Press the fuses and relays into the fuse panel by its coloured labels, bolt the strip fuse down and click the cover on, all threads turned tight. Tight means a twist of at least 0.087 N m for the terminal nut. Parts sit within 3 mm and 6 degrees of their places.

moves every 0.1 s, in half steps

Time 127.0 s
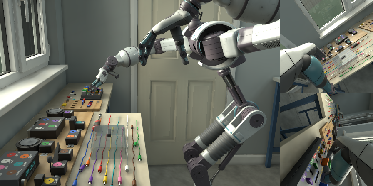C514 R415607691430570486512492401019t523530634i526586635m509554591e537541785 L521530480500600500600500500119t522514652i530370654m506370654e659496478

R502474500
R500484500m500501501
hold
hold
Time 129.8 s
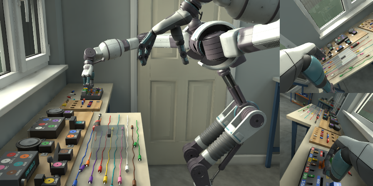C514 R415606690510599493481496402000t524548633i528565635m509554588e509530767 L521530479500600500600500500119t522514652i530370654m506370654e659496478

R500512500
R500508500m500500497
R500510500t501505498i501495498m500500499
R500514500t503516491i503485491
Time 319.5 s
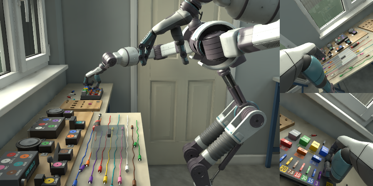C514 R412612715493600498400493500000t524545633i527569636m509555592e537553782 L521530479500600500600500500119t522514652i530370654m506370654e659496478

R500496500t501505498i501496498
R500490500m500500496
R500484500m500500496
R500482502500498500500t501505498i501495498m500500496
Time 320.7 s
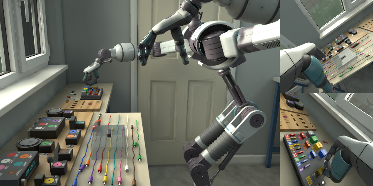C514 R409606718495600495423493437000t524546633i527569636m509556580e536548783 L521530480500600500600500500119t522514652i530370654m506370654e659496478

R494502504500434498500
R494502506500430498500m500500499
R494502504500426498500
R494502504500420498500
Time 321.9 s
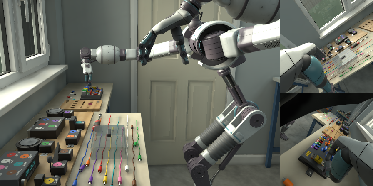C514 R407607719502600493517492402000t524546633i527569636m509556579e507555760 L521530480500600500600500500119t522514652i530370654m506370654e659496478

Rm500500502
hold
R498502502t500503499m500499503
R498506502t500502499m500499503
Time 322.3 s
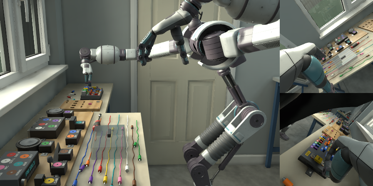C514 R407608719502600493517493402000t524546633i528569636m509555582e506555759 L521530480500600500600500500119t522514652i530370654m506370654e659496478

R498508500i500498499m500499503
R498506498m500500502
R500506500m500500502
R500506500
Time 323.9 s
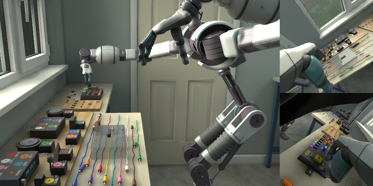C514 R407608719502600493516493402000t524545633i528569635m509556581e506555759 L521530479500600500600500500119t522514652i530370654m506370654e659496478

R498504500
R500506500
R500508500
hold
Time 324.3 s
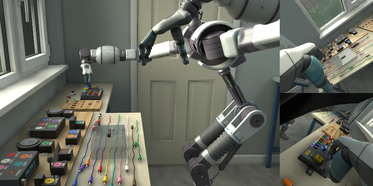C514 R407609719502600493516493402000t524545633i528569635m509556581e506555759 L521530480500600500600500500119t522514652i530370654m506370654e659496478

hold
Ri500497499
Rt500502499i500499499
Rt500499500i500501500
R498504500
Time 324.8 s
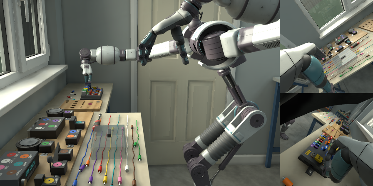C514 R407609719502600493516493402000t524545633i528568635m509556581e506555759 L521530480500600500600500500119t522514652i530370654m506370654e659496478

Rt500499500
Rt500499500i500502500
Rt500498500i499503501
Rt500496500i499507501
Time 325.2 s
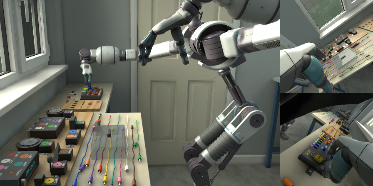C514 R407609719502600493516493402000t524544633i528569634m509556581e506555759 L521530479500600500600500500119t522514652i530370654m506370654e659496478

Rt500497500i499508501
Ri499508501
Ri499507502
Ri499507502
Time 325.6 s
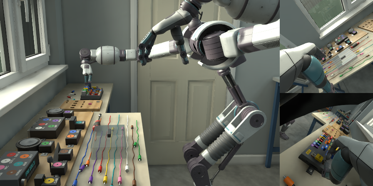C514 R407609720502600493516493402003t524541633i528573634m509556581e506555759 L521530480500600500600500500119t522514652i530370654m506370654e659496478

hold
hold
R498500494i499507503
hold
hold
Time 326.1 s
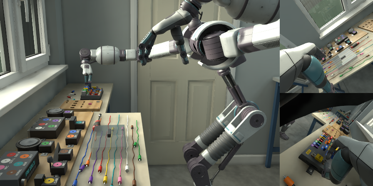C514 R407609720502600493516493402004t524540633i528574634m509556581e506555759 L521530480500600500600500500119t522514652i530370654m506370654e659496478

hold
Ri498506503
hold
R498502498
R500500502
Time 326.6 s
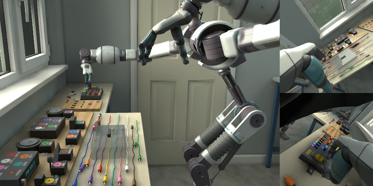C514 R407609720502600493517493402005t524540633i527576636m509556581e506555759 L521530480500600500600500500119t522514652i530370654m506370654e659496478

R500496500e498492504
R498490498i499503501e500488504
R498482498i500502501
R506480502500496500500i500499499m500500501
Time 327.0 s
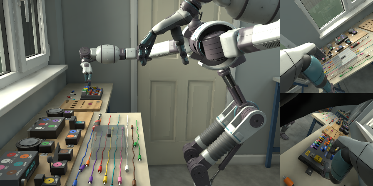C514 R407606720502600493517493402006t524540633i526579637m509556581e506553759 L521530479500600500600500501119t522514652i530370654m506370654e659496478

R530482506500484500500i501497498m500499506
R550488509500474500500m500499508
R554492509500470500500m500499509
R544494507500474498500i500499500
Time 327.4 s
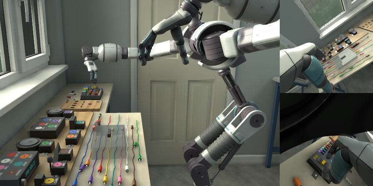C514 R417603722502600494534494406004t524540633i527576635m509554590e510553763 L521530480500600500600500500119t522514652i530370654m506370654e659496478

R524496503500486498500m500500504
hold
R502500500
hold
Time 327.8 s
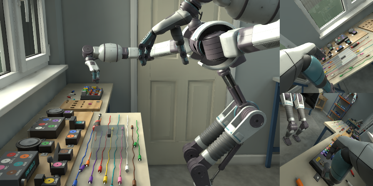C514 R419603722503600494538493408004t524541633i527576636m509554593e511553764 L521530479500600500600500500119t522514652i530370654m506370654e659496478

R500500500
Re496488502
Re498476506
Re498466508
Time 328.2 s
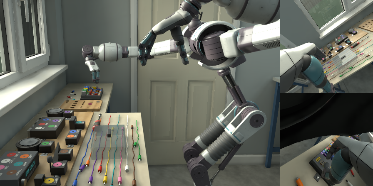C514 R419603722503600494538493408004t524541633i527576636m509554593e511550765 L521530479500600500600500500119t522514652i530370654m506370654e659496478

Re498462508
Re498462508
Re496462506
Re498462506
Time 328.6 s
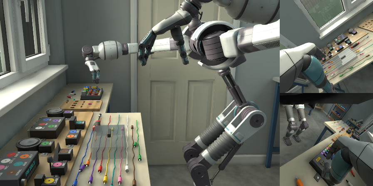C514 R418603722503600494538493408004t524541633i527576636m509554593e510542766 L521530479500600500600500500119t522514652i530370654m506370654e659496478

Re496460504
Re496462502
Re494462500
Re492464498
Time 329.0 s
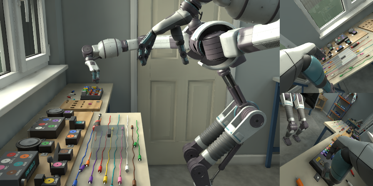C514 R419603722503600494537493408004t524541633i527576636m509554593e509534767 L521530479500600500600500500119t522514652i530370654m506370654e659496478

hold
Re498486500
hold
hold
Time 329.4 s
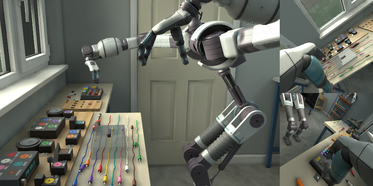C514 R419603722503600494537493408004t524541633i527576636m509554593e509530767 L521530480500600500600500500119t522514652i530370654m506370654e659496478

hold
hold
Rt516498500
hold
Rt515499500
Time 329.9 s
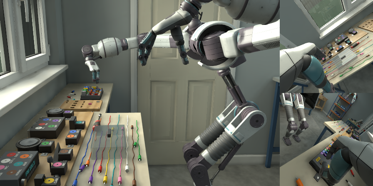C514 R419603722503600494538493408005t536539634i527576636m509554593e509530767 L521530479500600500600500500119t522514652i530370654m506370654e659496478

Rt514499499
Rt514500498
Rt513500498
Rt513500497
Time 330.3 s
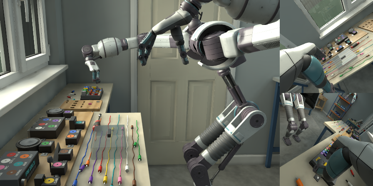C514 R419603722503600494538493408006t552539632i527576636m509554593e509530767 L521530479500600500600500500119t522514652i530370654m506370654e659496478

Rt512500496
Rt512501496
Rt512501495
Rt512502495
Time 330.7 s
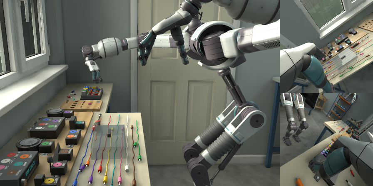C514 R419603722503600494538493408005t567539627i527576636m509554593e509530767 L521530479500600500600500500119t522514652i530370654m506370654e659496478

Rt512502494
R500500500500496500500t511502494
R500500500500482500500t511502493
R500502498500464500500t511502493
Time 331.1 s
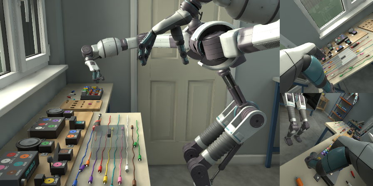C514 R419603722503600494543493410003t582542620i527576636m509554593e507530765 L521530480500600500600500500119t522514652i530370654m506370654e659496478

R500504496502444502500t510503493
R502506494502428502500t510503492e451496447
R504504492502422502500t509503492
R504502492504420502500t509504491e457490451
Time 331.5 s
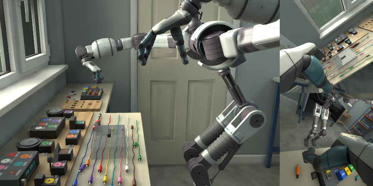C514 R419604722503600496580495440000t595545610i527576636m509554593e499531756 L521530479501600500600499500119t522514652i530370654m506370654e659496478

R506504492504420500500t509504491e463486456
R506504494504420500500t509505489e474484466
R506510494504426502500t510506487
R506514494502436502500t509507485
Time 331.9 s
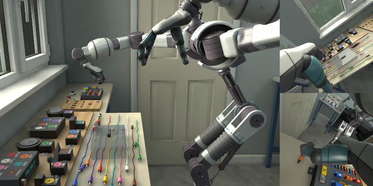C514 R421606721503600499600497493000t606551597i527576636m509554593e493528749 L521530479501600500600499500119t522514652i530370654m506370654e659496478

R504522496502460500500t509508484
R502524500t506507486e496504494
R500518500e498502496
R500506500e498498498
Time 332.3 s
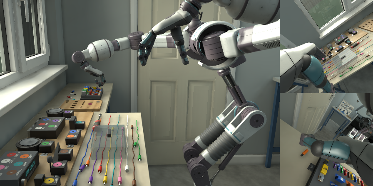C514 R421610720503600500599497511000t615559579i527576636m509554593e493529748 L521530480500600500600500500119t522514652i530370654m506370654e659496478

hold
hold
R488502495
R476504493500506502500
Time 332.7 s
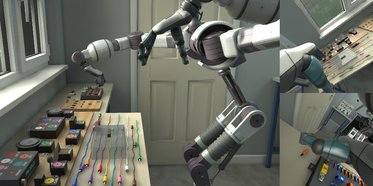C514 R421610720503600500599497511000t616560578i527576636m509554593e492529747 L521530480500600500600500500119t522514652i530370654m506370654e659496478

R480504497500542502500
R488504505500580500500e509520511
R493506512500600500500e522518531
R495506516500604500500e543512553
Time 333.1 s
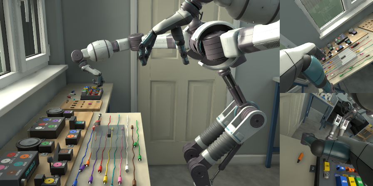C514 R418610720503600500593498463000t616560579i526581637m509554593e493532749 L521530479500600500600500500119t522514652i530370654m506370654e659496478

R499506516498604502500e558510572
R501504516498604502500e573508583
R505504518498604502500e587502590
R507504518496604502500e597496590
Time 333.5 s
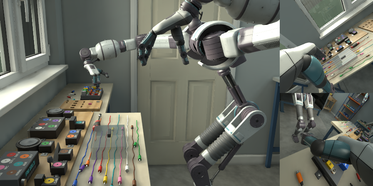C514 R418610722502600500541499409000t616560578i526580636m509554593e507532765 L521530479500600500600500501119t522514652i530370654m506370654e659496478

R509504517496604502500e609492589
R511504515496598502500e607490579
R509502511496562502500
hold
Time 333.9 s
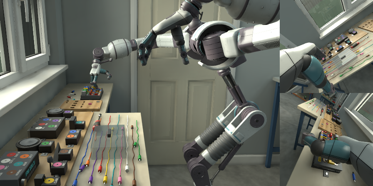C514 R420609724501600498478498403000t616560578i526581637m509554593e526530780 L522530479500600500600500500119t522514652i530370654m506370654e659496478

hold
hold
hold
R498504496
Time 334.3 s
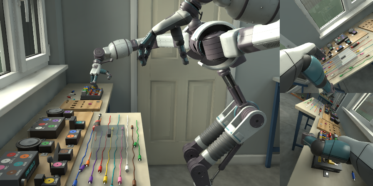C514 R420610724500600497477497403000t616560578i526580637m509554593e526530780 L521530479500600500600500500119t522514652i530370654m506370654e659496478

R497504484500494500500
R497502484500458500500
R499500488500420500500e427510447
R501500490500402500500e408506430
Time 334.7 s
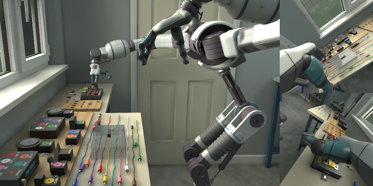C514 R420610721500600496507496400000t616560578i527576636m509554593e518532774 L521530480500600500600500500119t522514652i530370654m506370654e659496478

R502500492502396498500e407504420
R502500494502396498500e415502419
R504502494502396498500
R504500496504396498500e438494430
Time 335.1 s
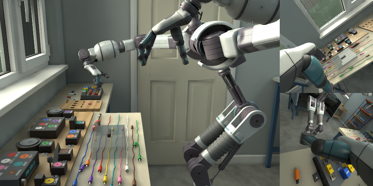C514 R421610720501600497574497433000t616560578i527576636m509554593e501533759 L521530479501600500600499500119t522514652i530370654m506370654e659496478

R504500496504396498500e448484439
R502498498504396498500
R500500498504404498500e472482464
R488500497504440500500
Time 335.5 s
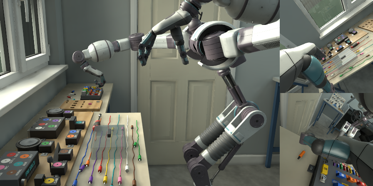C514 R421610720502600499600498501000t616560578i527576636m509554593e493530749 L521530479501600500600499500119t522514652i530370654m506370654e659496478

R478500497504484500500
R482502503502538500500
R490504507500580500500e507514510
R493506516500600500500e526516534
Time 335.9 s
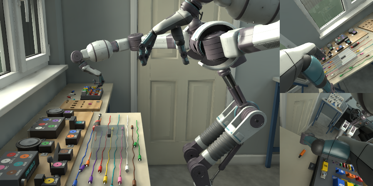C514 R419610720502600500598498481000t616561579i526580637m509554593e492531747 L521530479500600500600500500119t522514652i530370654m506370654e659496478

R495504518500604500500e543514553
R499506516498606500500e558512570
R501504516498604500500e575506581
R503504518498604502500e589504590
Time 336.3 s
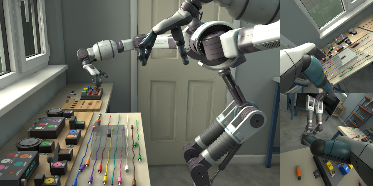C514 R418610722502600499558498418000t616560578i526580636m509554593e503533760 L521530479500600500600500500119t522514652i530370654m506370654e659496478

R505504516498604502500e599496590
R509504517498604502500e609490589
R509504513496598502500e601488576
R506502498496562504500
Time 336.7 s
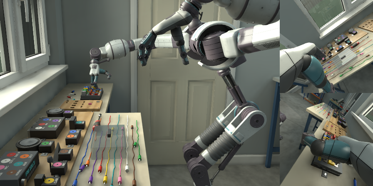C514 R420610723502600498486499401000t616560578i526580636m509554593e523531778 L521530479500600500600500500119t522514652i530370654m506370654e659496478

R501502486496516504500
R497504482498462500500
R497502486498420500500e427514447
R499500488500400500500e406510428
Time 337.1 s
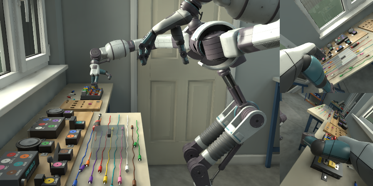C514 R420610721500600497506497400000t616560578i527576636m509554593e518533774 L521530480500600500600500500119t522514652i530370654m506370654e659496478

R502500492500396500500e409506422
R504500494502396498500e413502418
R506502496504396498500
R504498496504396498500e436492430
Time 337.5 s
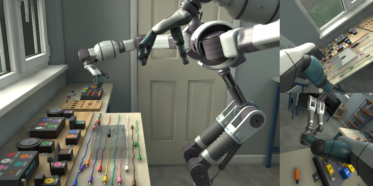C514 R421610720501600497574498433000t616560578i527576636m509554593e502534759 L521530479501600500600499500119t522514652i530370654m506370654e659496478

R504500498504396498500
R502498498504396498500e461480451
R500500498504404498500
R488498497504440498500
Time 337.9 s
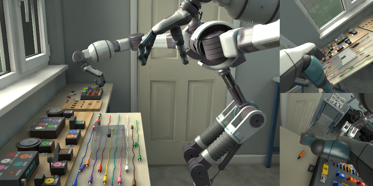C514 R421611720502600499600498501000t616560578i527576636m509554593e493531749 L521530479501600500600499500119t522514652i530370654m506370654e659496478

R478500497504484498500
R480502503502538500500e493506488
R490504507502582500500e507514510
R493504514500600500500e526516534
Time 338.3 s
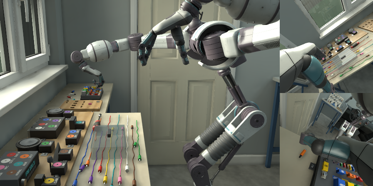C514 R419610720503600500598497481000t616560578i526581637m509554593e492532747 L521530479500600500600500500119t522514652i530370654m506370654e659496478

R495504516500604500500e543514553
R499504516500604502500e560510572
R501504516498604502500e573506583
R503504516498606502500e587502590
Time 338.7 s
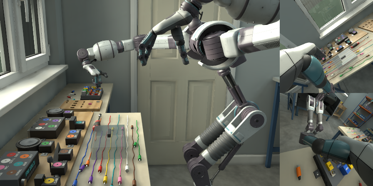C514 R418610722502600499558498419000t616560578i526580636m509554593e503534761 L521530479500600500600500500119t522514652i530370654m506370654e659496478

R505504516498606502500e597498590
R509504517496604502500e609494589
R511502515496596502500e603490577
R509502511496562502500e571494548
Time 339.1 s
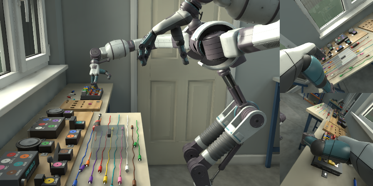C514 R420610724501600498487498401000t616560578i526580637m509554593e523532778 L521530479500600500600500500119t522514652i530370654m506370654e659496478

hold
hold
hold
R496504494
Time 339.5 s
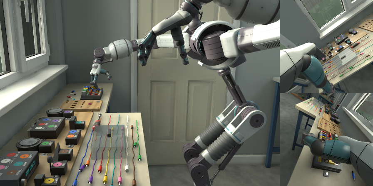C514 R420610724500600497477497403000t616560578i526580637m509554593e527532780 L521531479500600500600500500119t522514652i530370654m506370654e659496478

R497502484500496500500
R497502484500460500500
R499502488500420500500e421510445
R501502488500400500500e408506430
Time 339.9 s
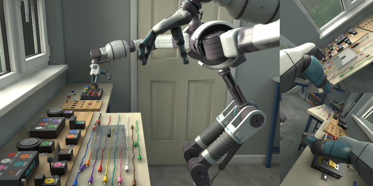C514 R420610721500600497506497400000t616560578i527576636m509554593e519533774 L521530480500600500600500500119t522514652i530370654m506370654e659496478

R501498490502396498500e405504420
R504500494502396498500e411502418
R504498494502396498500
R504500498504396498500e438492430
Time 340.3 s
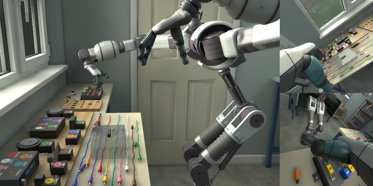C514 R421610720501600497574497433000t616560578i527576636m509554593e502534759 L521530479501600500600499500119t522514652i530370654m506370654e659496478

R504500498504396498500
R502500498504398498500e459482451
R500500498504404498500
R488500495504438500500
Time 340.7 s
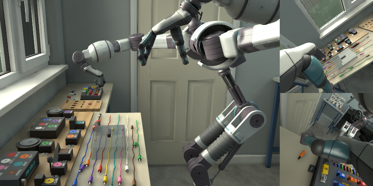C514 R421611720502600499600498501000t616560578i527576636m509554593e493531749 L521530479501600500600499500119t522514652i530370654m506370654e659496478

R478500495502484500500
R482500503502540500500e491506487
R489502509502582500500e507512510
R493504514500600500500e526516534
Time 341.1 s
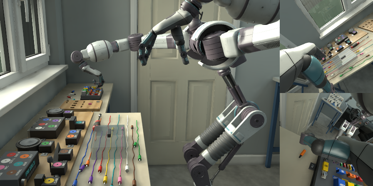C514 R419610720502600500598498481000t616560578i526581637m509554593e492532747 L521530479500600500600500500119t522514652i530370654m506370654e659496478

R495504514500604500500e539516551
R499504516500604500500e556512568
R501504516498604500500e573508581
R503504516498604502500e589502590
